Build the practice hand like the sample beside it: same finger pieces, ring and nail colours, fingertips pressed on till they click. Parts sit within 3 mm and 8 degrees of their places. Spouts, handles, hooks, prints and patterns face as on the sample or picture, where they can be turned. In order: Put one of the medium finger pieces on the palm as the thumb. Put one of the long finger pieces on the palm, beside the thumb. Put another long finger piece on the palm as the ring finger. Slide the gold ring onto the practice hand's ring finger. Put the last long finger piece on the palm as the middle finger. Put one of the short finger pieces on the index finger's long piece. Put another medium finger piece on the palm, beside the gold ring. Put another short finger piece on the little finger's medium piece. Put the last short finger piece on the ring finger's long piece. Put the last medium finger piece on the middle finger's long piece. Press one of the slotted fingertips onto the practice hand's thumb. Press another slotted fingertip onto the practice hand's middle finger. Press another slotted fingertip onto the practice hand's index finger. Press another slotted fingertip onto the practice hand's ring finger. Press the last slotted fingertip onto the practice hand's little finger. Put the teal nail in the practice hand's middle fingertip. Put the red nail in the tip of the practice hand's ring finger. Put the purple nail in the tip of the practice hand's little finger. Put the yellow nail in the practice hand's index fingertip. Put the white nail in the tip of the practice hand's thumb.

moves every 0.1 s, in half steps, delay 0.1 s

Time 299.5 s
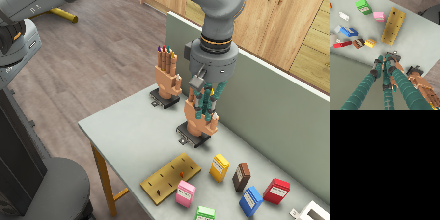C545 R532620363503600496403502474013e472534371

R423498473503490506540
R436498480501492504540
R457500488503494503540
R473500492503498503540
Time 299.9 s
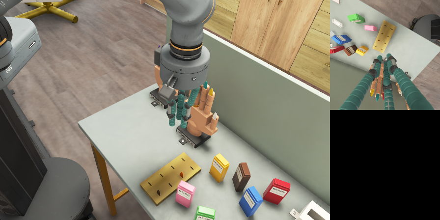C545 R515619356501600498406500467022e460524365

R487500495500500503540
R497502500500500503540
R501500501500500500540
R500500500500500500540
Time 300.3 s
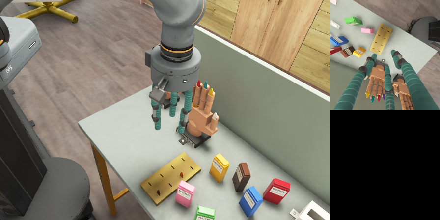C545 R512619356500600499406500466057e458522363

R499500499500500500540
R500500500500500500540
R500500500500500500540
R500500500500500500535
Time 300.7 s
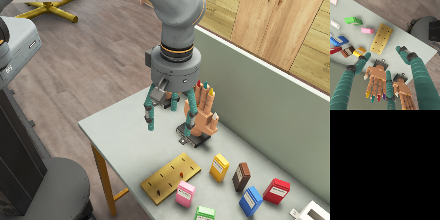C545 R512619355500600499406500466093e458522363

hold
hold
hold
hold
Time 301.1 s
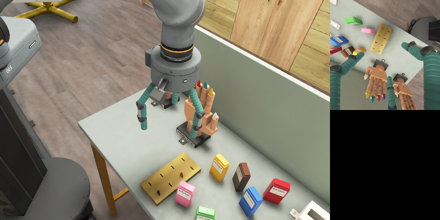C545 R512619355500600499406500466127e458522363

hold
hold
hold
hold
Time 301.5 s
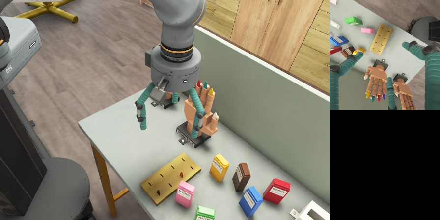C545 R512619355500600499406500466128e458522363

hold
hold
hold
hold
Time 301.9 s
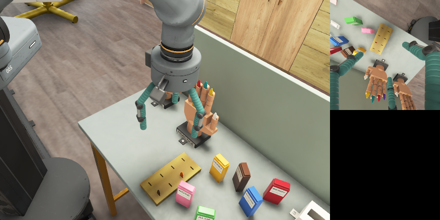C545 R512619355500600499406500466128e458522363

done
